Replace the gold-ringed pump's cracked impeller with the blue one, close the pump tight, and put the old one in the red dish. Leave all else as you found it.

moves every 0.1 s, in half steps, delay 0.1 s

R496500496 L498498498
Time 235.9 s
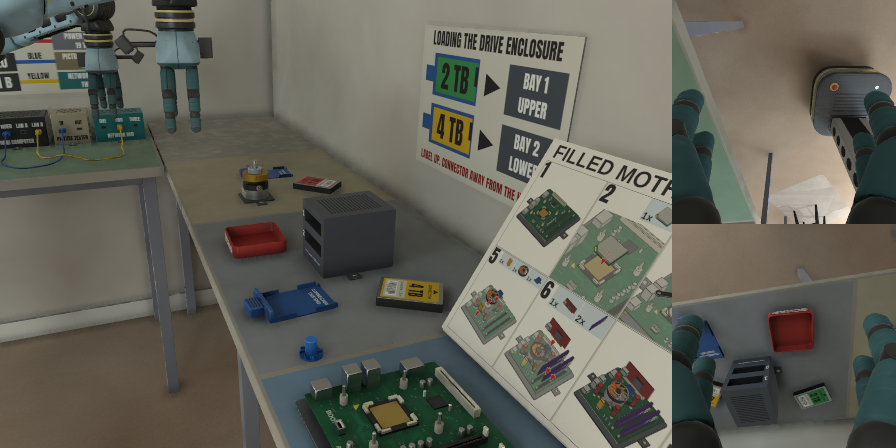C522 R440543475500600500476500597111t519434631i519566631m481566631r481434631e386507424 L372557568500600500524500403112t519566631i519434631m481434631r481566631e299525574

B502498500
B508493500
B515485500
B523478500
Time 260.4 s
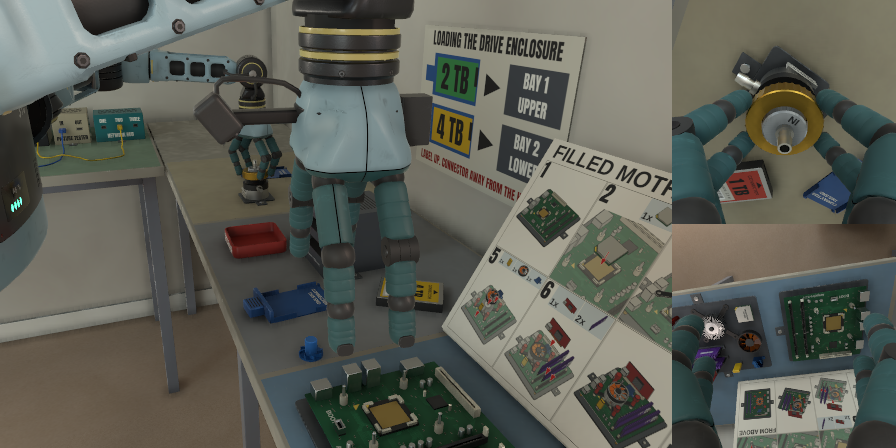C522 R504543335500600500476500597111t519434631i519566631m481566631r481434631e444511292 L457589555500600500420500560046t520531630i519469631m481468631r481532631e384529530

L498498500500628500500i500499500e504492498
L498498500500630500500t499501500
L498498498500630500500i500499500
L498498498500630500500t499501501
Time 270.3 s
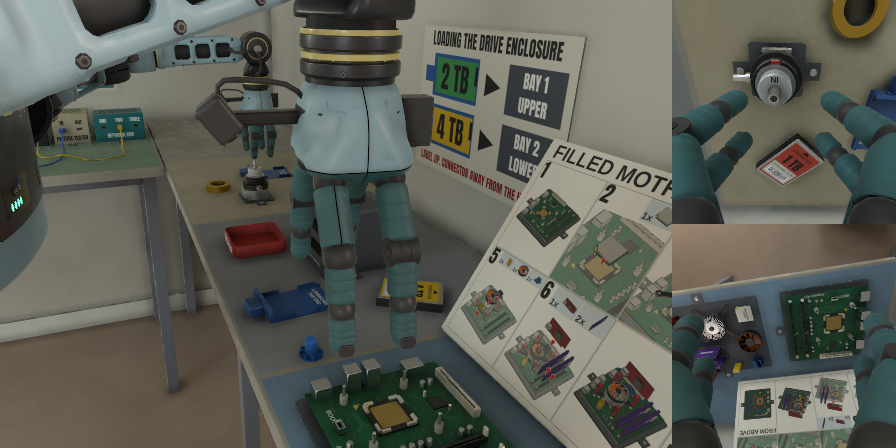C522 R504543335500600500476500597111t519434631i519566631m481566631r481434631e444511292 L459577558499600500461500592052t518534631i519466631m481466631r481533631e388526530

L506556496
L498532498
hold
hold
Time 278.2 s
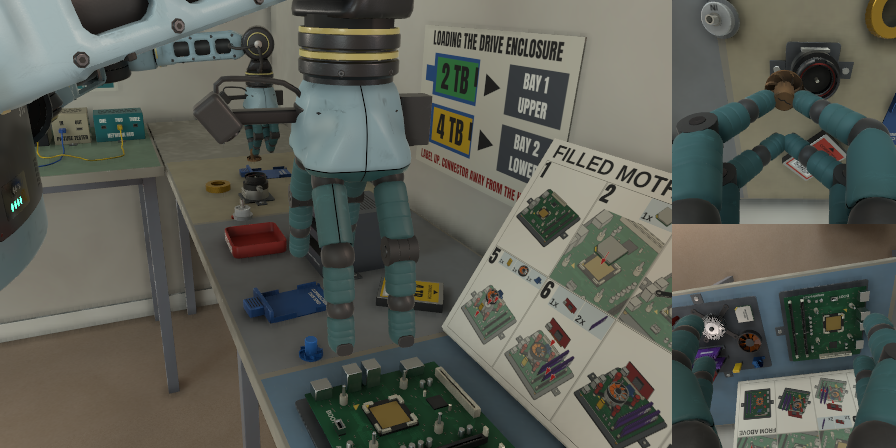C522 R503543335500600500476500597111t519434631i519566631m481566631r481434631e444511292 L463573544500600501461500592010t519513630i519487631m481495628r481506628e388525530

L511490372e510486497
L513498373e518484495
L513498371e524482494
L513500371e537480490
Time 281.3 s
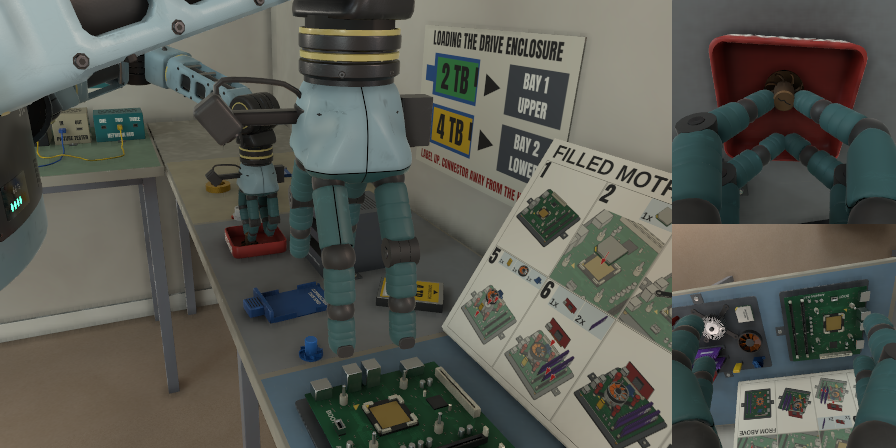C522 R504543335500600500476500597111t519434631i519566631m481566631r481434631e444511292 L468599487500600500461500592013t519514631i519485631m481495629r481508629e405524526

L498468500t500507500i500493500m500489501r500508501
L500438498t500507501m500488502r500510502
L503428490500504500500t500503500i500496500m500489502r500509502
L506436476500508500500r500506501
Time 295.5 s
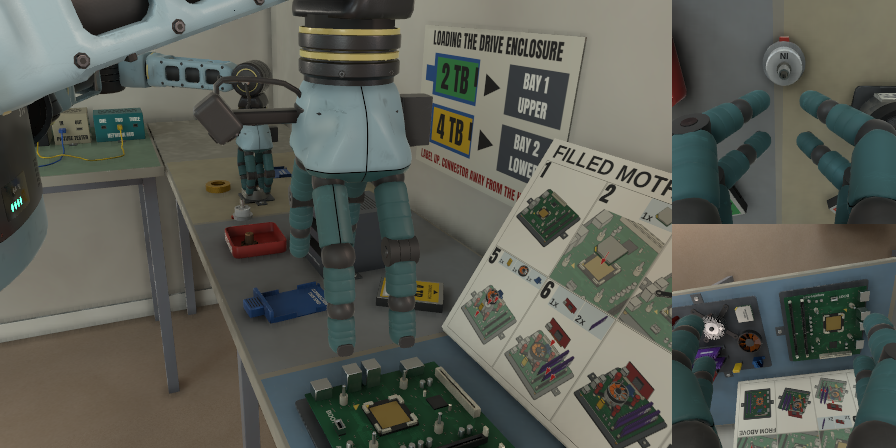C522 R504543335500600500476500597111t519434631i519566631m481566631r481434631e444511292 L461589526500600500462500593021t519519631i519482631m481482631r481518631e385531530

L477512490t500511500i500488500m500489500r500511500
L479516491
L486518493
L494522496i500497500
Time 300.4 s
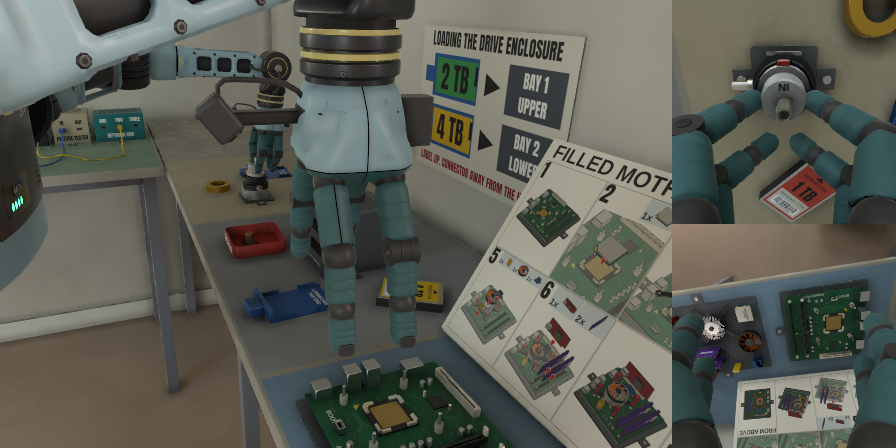C522 R504543335500600500476500597111t519434631i519566631m481566631r481434631e444511292 L462587557487599495464500593028t519522631i519477631m481488629r481512629e399527528

L502500502502500494500
L498500498505500488500
L494500498507500482500
L492500495507500480500
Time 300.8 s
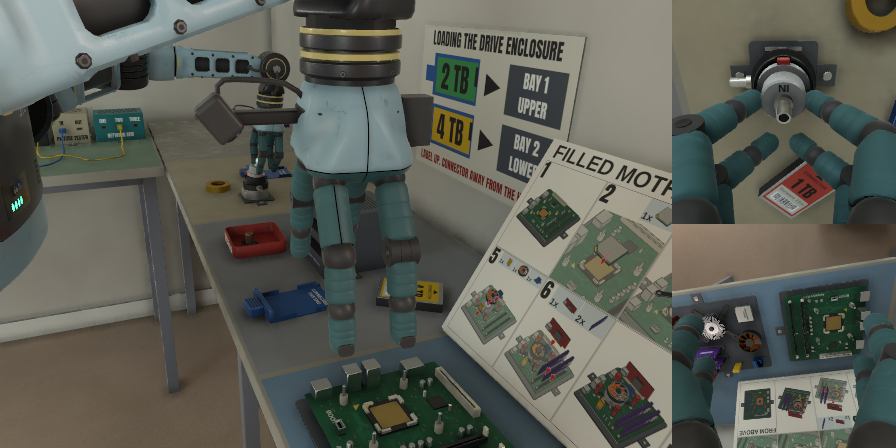C522 R504543335500600500476500597111t519434631i519566631m481566631r481434631e444511292 L462587557491600497464500593028t519522631i519477631m481488629r481512629e398528528

L492502497505500484500
L494504496503500490500
hold
hold
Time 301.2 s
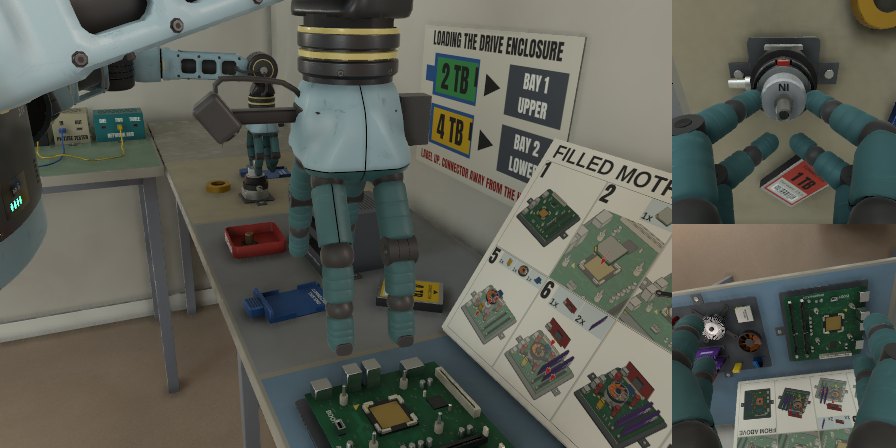C522 R503543335500600500476500597111t519434631i519566631m481566631r481434631e444511292 L462588557499600500464500593028t519522631i519478631m481488629r481512629e391529530

Lt500493498i500511497m500501500r500499500
Lt500491498i500513496m500503499r500497499
Lt500490497i500515495m500505498r500495498
Lt500489496i500517494m500507497r500494497
Lt500494498i500509497m500502499r500498499
Lt500501500i500499500m500497501r500503501
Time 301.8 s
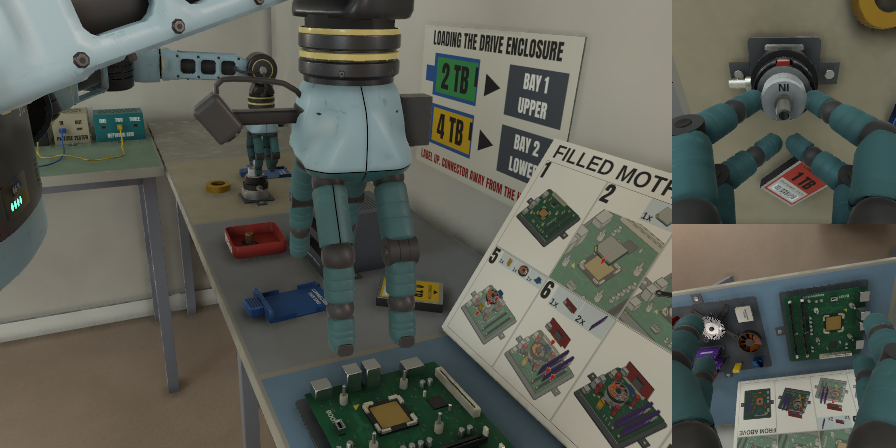C522 R504543335500600500476500597111t519434631i519566631m481566631r481434631e444511292 L462588557499600500464500593027t518521631i519478631m481492627r481508627e390529530

L498500500t500503500i500498500m500494502r500506502
Lt500504500i500496500m500492502r500508502
L498482500500492498500t500510500i500490500m500483502r500517502
L498450500500476498500t500514500i500484500m500477502r500522502
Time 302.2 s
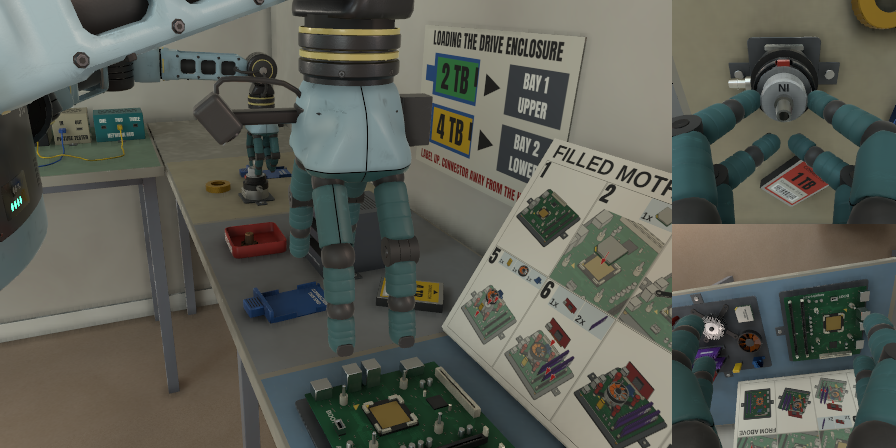C522 R504543335500600500476500597111t519434631i519566631m481566631r481434631e444511292 L461588557499600500464500593033t518524631i519475631m481488628r481512628e390529530

L484426505500464500500t500510500i500490500m500480502r500519502
L459422513500456500500m500486501r500513501
L428440525500454500500
L401466537500452500500
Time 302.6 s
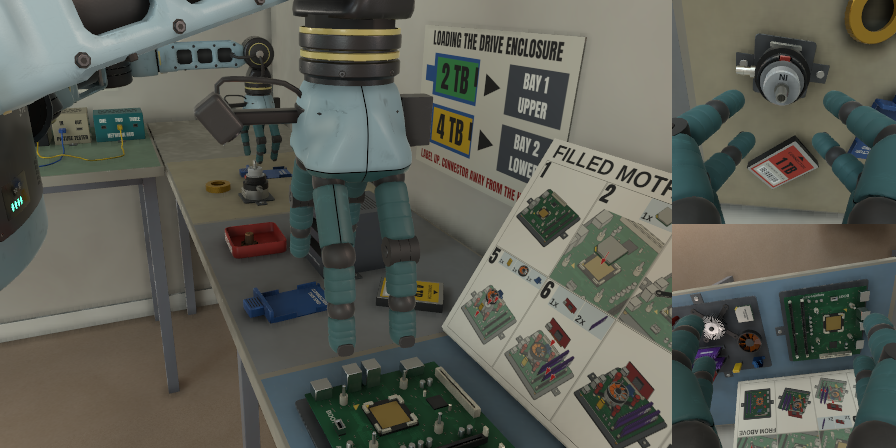C522 R504543335500600500476500597111t519434631i519566631m481566631r481434631e444511292 L459578558500600500448500585057t518536631i519464631m481467631r481533631e388528530

L387494545500452502500r500502500
L381522548500452502500
L399548539500454502500
L428572527500454502500
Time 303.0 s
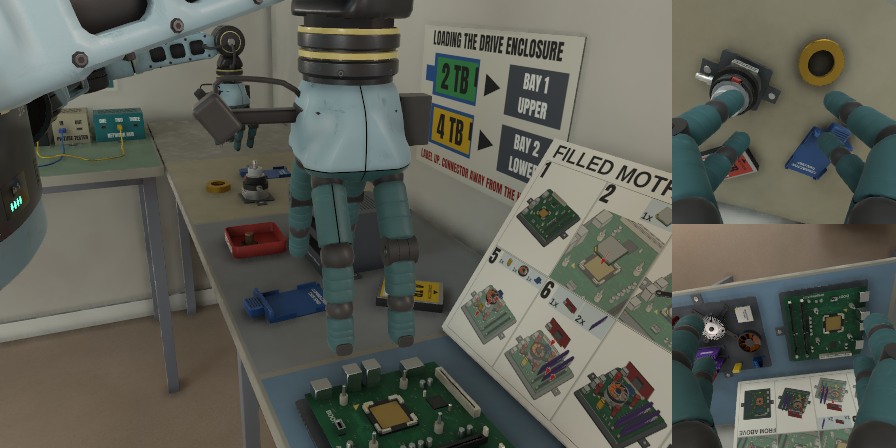C522 R503543335500600500476500597111t519434631i519566631m481566631r481434631e444511292 L441575565501600500426500567057t518536631i519464631m481464631r481536631e374532530

L461576513500454502500
L482564505500452500500
L494540500500452500500
L496518498500454500500
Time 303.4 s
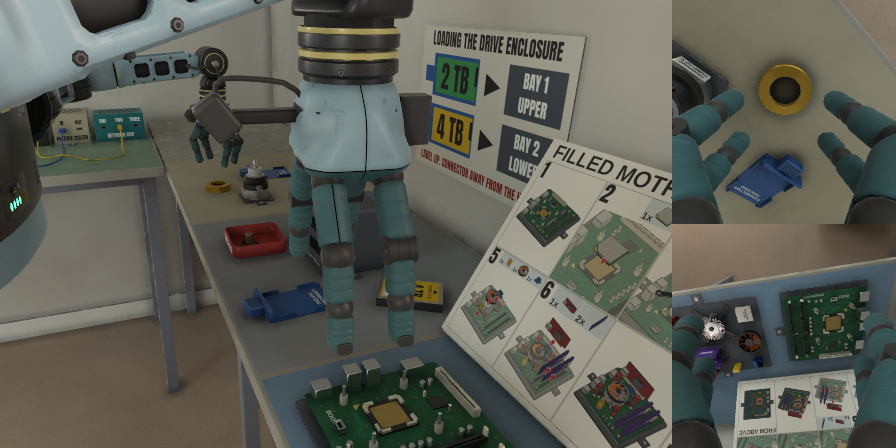C522 R503543335500600500476500597111t519434631i519566631m481566631r481434631e444511292 L432586569500600500412500547057t518536631i519464631m481464631r481536631e367536529

L498504498500462500500
hold
hold
hold
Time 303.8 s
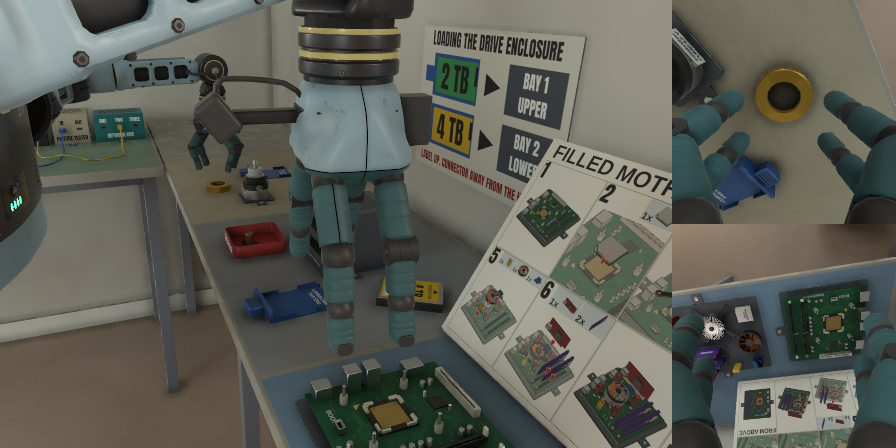C522 R503543335500600500476500597111t519434631i519566631m481566631r481434631e444511292 L432590569500600500402500521057t518536631i519464631m481464631r481536631e367536529

hold
L498524498
L498548496
L498564498
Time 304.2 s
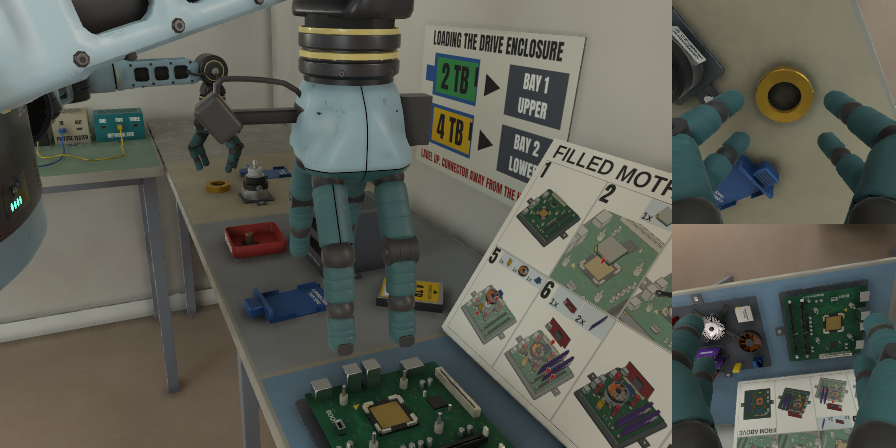C522 R504543335500600500476500597111t519434631i519566631m481566631r481434631e444511292 L432590569500600500402500521057t518536631i519464631m481464631r481536631e367536529

L498564498
L496544500
L496522498
L498504498
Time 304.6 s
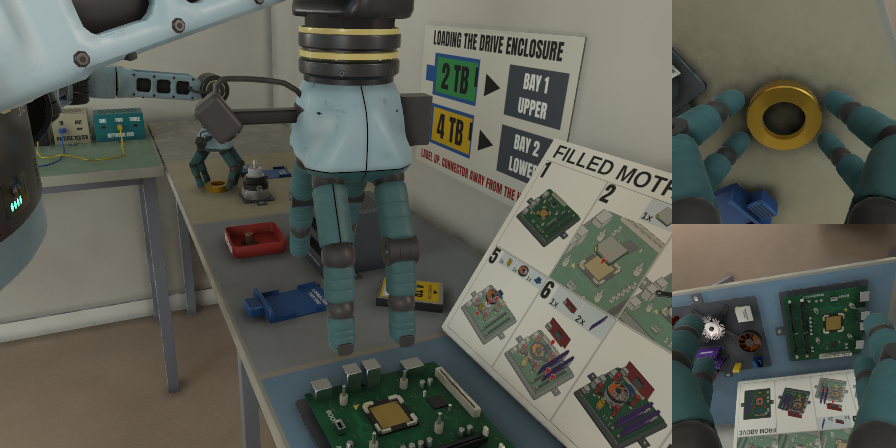C522 R504543335500600500476500597111t519434631i519566631m481566631r481434631e444511292 L432602568499600499402500521057t518536631i519464631m481464631r481536631e367537529

hold
hold
Lt500489500i500511500m500510500r500490500
Lt500492499i500512499m500512499r500488499
Lt500496500i500504500m500504500r500496500
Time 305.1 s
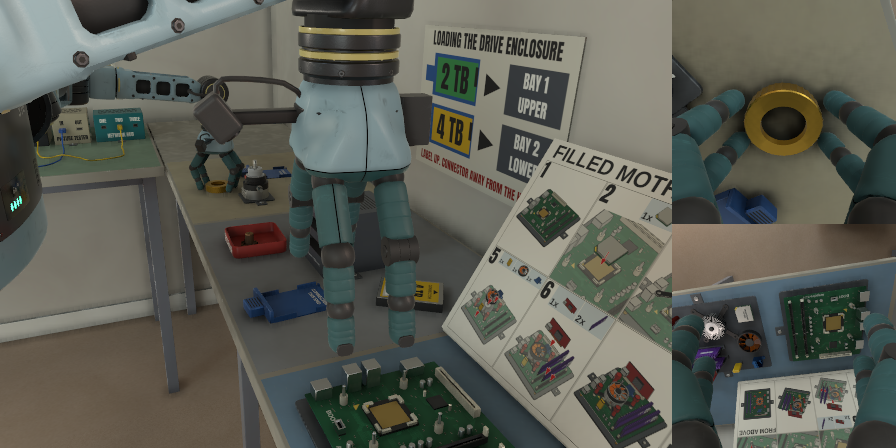C522 R504543335500600500476500597111t519434631i519566631m481566631r481434631e444511292 L432602568500600500402500521054t518535631i519465631m481465631r481535631e367537529

Lt500495499i500507499m500507499r500493499
Lt500483496i500524493m500524493r500476493
Lt500473491i500540484m500539484r500460484
L498482498t500470489i500544479m500544479r500457480
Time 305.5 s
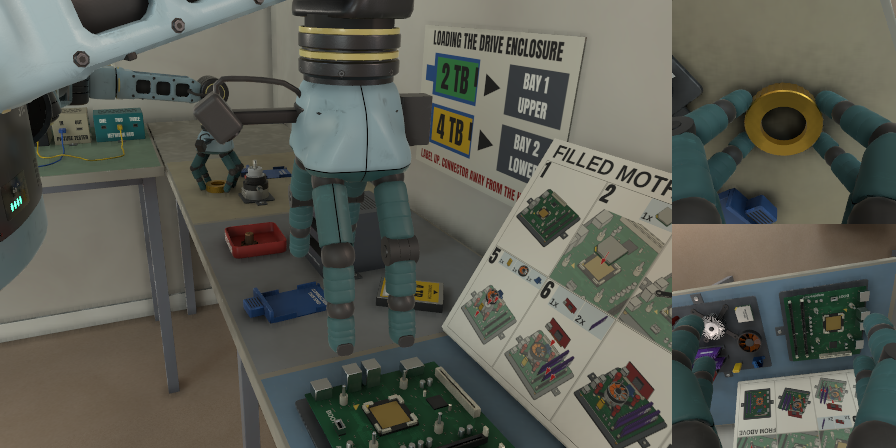C522 R503543335500600500476500597111t519434631i519566631m481566631r481434631e444511292 L432602568500600500402500521043t519529631i519470631m481470631r481530631e367537529

L500456498t500472489r500458479
L498428498500502500500
L498410498500504500500
L509402493500506500500
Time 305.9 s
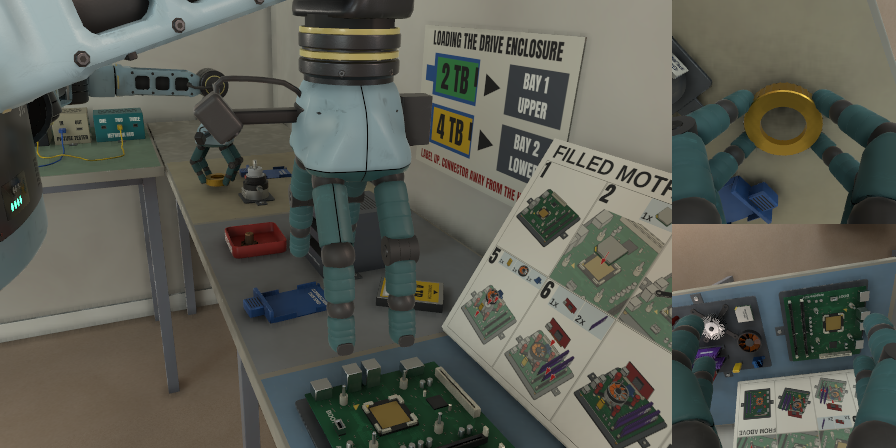C522 R504543335500600500476500597111t519434631i519566631m481566631r481434631e444511292 L432596568500600500402500521040t520527630i519471631m481471631r481528630e366536529

L531402482
L556410468500504500500
L579428455500504500500
L594450448500504500500
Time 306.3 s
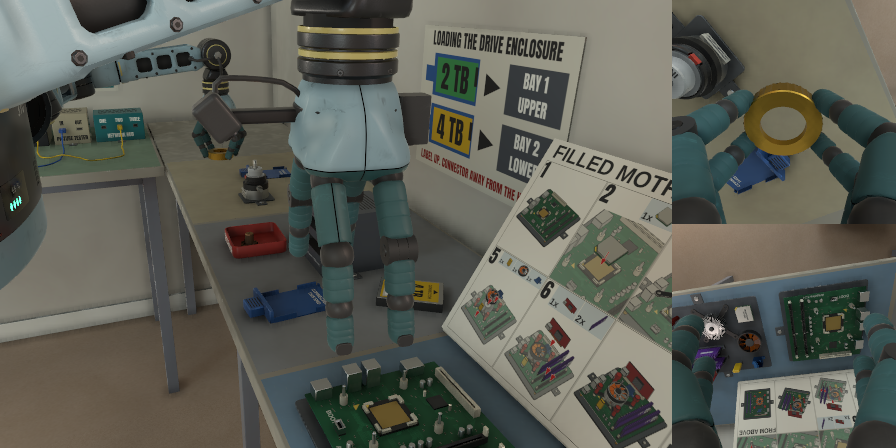C522 R503543335500600500476500597111t519434631i519566631m481566631r481434631e444511292 L436580566500600500403500524040t520527630i519471631m481471631r481528630e370534529

L598474444500504500500
L583498451500504500500
L559520464500504500500
L531536480500506500500
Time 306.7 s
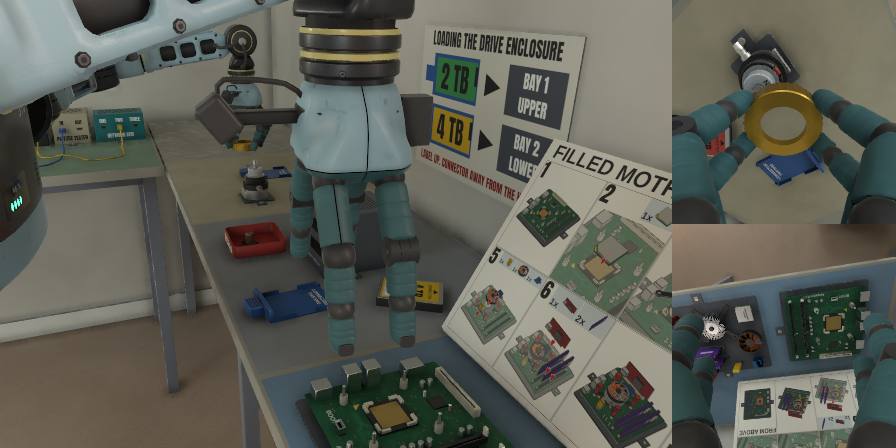C522 R504543335500600500476500597111t519434631i519566631m481566631r481434631e444511292 L453574557500600500403500526040t520527630i519471631m481471631r481528630e382530530

L513544491
L502540496500504498500
hold
hold
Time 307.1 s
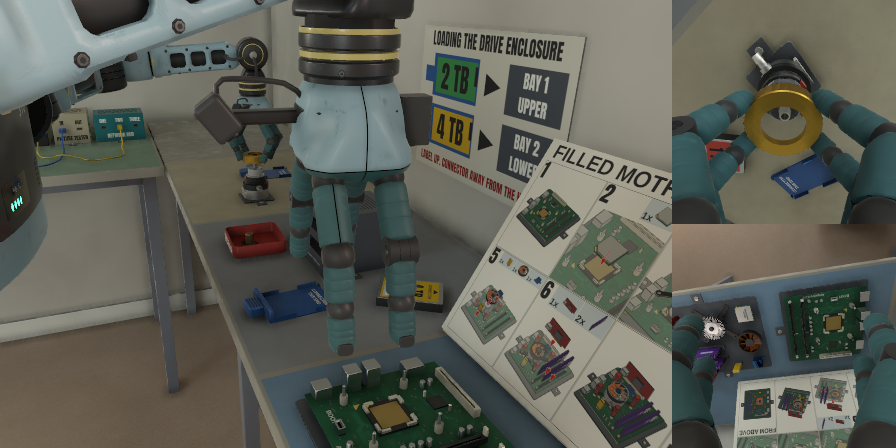C522 R504543335500600500476500597111t519434631i519566631m481566631r481434631e444511292 L457580555499600500404499528040t520527630i519471631m481471631r481528630e385531530

hold
hold
L496506500500494500500
L496514500500490500500t498474490i501543478m501542479r501459480
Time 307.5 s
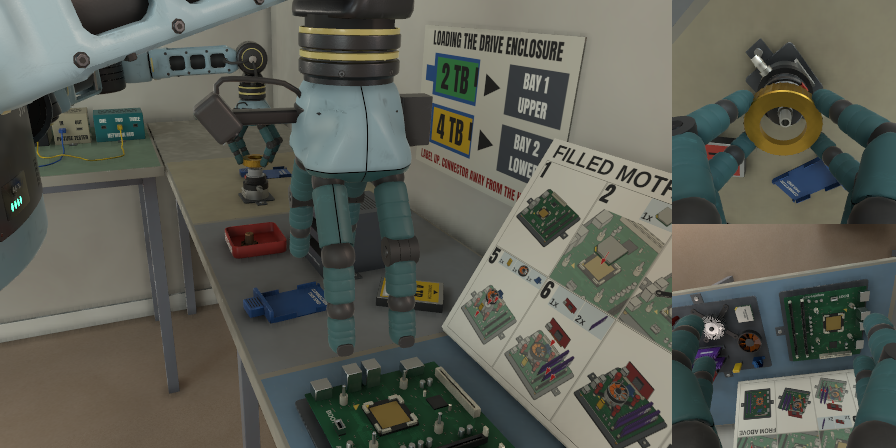C522 R504543335500600500476500597111t519434631i519566631m481566631r481434631e444511292 L457582555500600500404500529040t520527630i519471631m481471631r481528630e385531530

L496522500500486500500i501543478m501542479r501459480
L498528498500484500500i501543479m501542479r501459480
L498526498500484500500i501543479m501543479r501459480
L498520498500486500500i501543479m501543479r501459480
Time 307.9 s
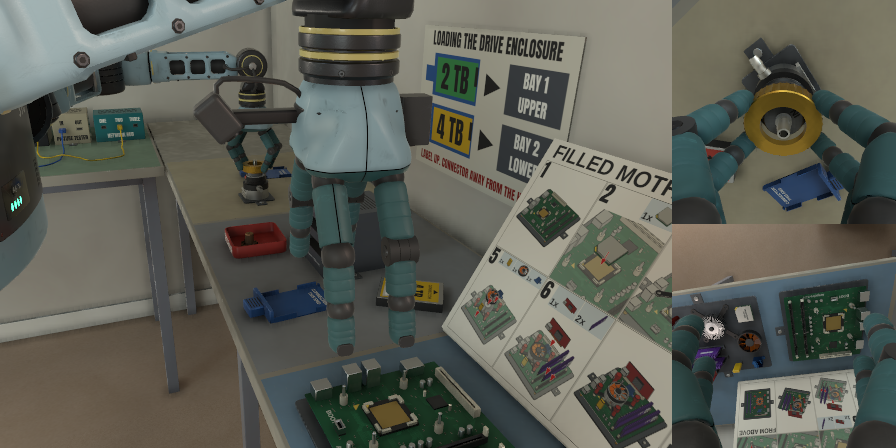C522 R504543335500600500476500597111t519434631i519566631m481566631r481434631e444511292 L457587555500600500402500521040t519527630i519471631m481471631r481528630e384532530

L498514498500490500500i501543479m501543479r501459480
L498510500500496500500i501543479m501543479r501459480
L498504500500508498500i501543478m501543478r501459479
L498500498500524498500i501543478m501543478r501458479
